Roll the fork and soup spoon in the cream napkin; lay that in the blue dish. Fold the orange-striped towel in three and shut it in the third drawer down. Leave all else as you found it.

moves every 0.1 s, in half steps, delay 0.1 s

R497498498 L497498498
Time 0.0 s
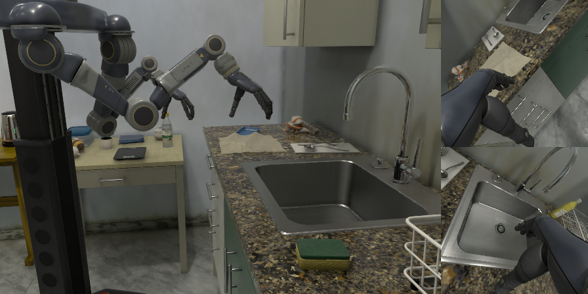C516 R525555537500600500598500480096t515488623i521606624m504606625r487607622l472604602e442550515 L455573621500600500402500520096t515512623i521394624m504394625r487393622l472396602e382574604

E491501
E467504
E433507
E401511
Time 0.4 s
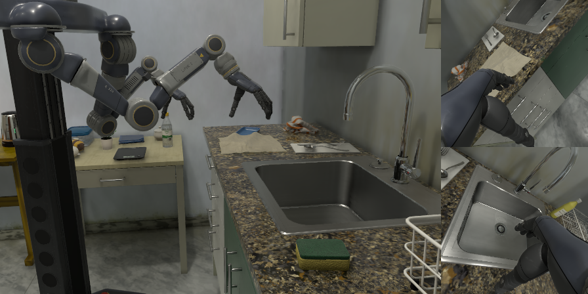C516 R524555537500600500598500480096t515488623i521606624m504606625r487607622l472604602e442550515 L455573621500600500402500520096t515512623i521394624m504394625r487393622l472396602e382574604

E378514
E371515
E379514
E402511
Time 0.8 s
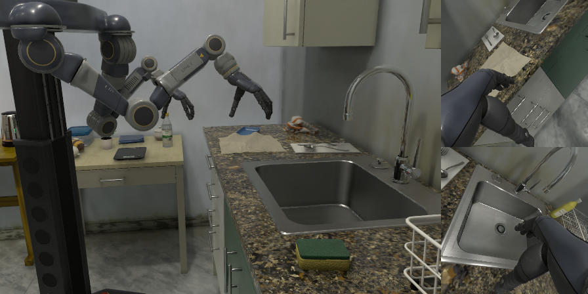C516 R525555537500600500598500480096t515488623i521606624m504606625r487607622l472604602e442550515 L455573621500600500402500520096t515512623i521394624m504394625r487393622l472396602e382574604

E437507
hold
L498500499
hold
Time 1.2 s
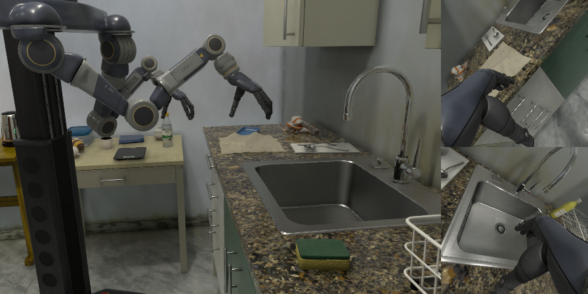C516 R524555537500600500598500480096t515488623i521606624m504606625r487607622l472604602e442550515 L455573621500600500402500520096t515512623i521394624m504394625r487393622l472396602e382574604

hold
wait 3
Ri499500500m500496500
Ri497500500m500476497r500484501l500495502
Ri496500500m501450480r500456492l502471507
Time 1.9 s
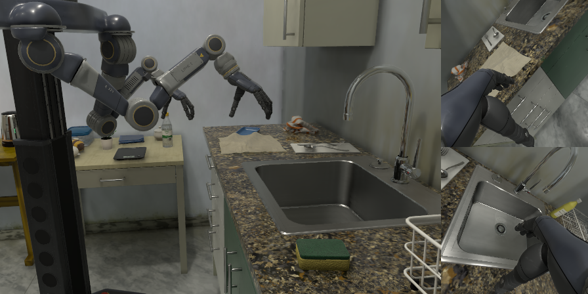C516 R525555537500600500598500480096t515488623i520606624m504597625r487602622l472603603e442550515 L455573621500600500402500520096t515512623i521394624m504394625r487393622l472396602e382574604

Ri495500500m502446456r502439465l506443491
Rm502468457r503454448l507443463
Rm501489475r502481459l504470455
Rl500494469
